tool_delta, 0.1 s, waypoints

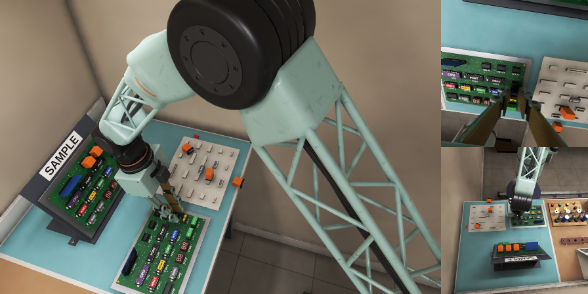R -146 856 455, 27 96 -8, 30 0 95, 24. Camera 907, -1 77 64, 100 1 0

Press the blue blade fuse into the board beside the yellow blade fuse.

R493500502500533500500
